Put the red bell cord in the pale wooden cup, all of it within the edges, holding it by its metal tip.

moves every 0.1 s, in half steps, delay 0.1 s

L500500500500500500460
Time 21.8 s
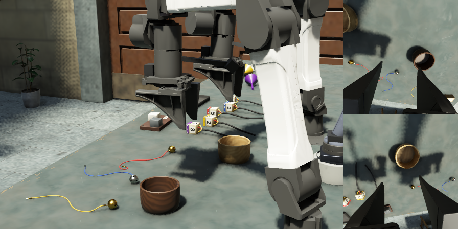C517 R538573531501600501471501404075 L508574477501600499470500405075

R503500507 L492500506503502501460
R509502520 L479500517504504505460
R519504549 L454506538508506507469
R529506584 L422516564510510506500
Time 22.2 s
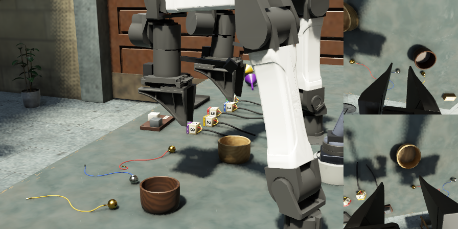C517 R538574533502600501471501404075 L506574478499600498466498406035

R536504609 L400532579508514507500
R541502618 L390548586508516507500
R544502621 L395562586506516508500
R547504622 L401576585504516509500
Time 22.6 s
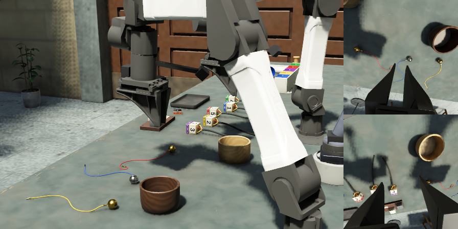C517 R544575554501600501470501405075 L488581493495600507460504409022

R549506616 L414584574504516509500
R548506606 L427588561504514509500
R540504583 L447578543502510508500
R527502560 L466560525501506506500
